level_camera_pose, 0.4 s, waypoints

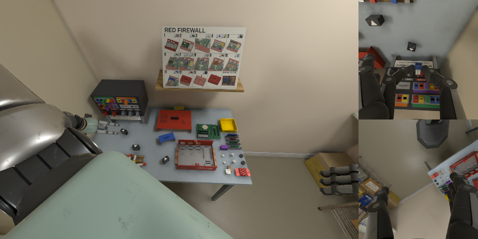R 410 327 46, 0 100 0, -83 0 56, 126, tips 0 -75 145, 23 74 147, 0 74 147, -23 74 147. L -439 597 442, 5 86 50, -99 0 11, 11, tips 0 15 145, 23 -91 138, 0 -14 147, -23 -90 138. Base. Camera 1657, 0 76 64, 100 0 0
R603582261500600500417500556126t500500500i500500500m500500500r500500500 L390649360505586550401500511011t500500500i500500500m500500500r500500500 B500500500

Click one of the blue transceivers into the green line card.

R603582261500600499417500556126 L372637381503586550400500505000t500496499i500499500m500506498
